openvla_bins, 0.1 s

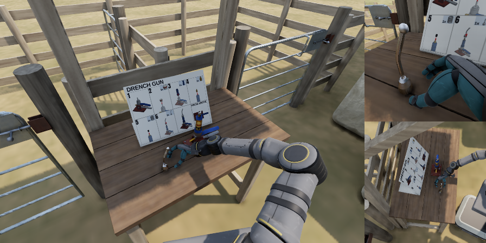R -43 175 805, -60 77 19, -54 -57 62, 50, tips 12 8 105, 17 71 105, 3 71 105. Base. Camera 710, 0 -73 -68

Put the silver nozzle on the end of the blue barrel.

123 131 127 128 128 128 158 128 128 128 128 128 128 128 128 128 128 128 128
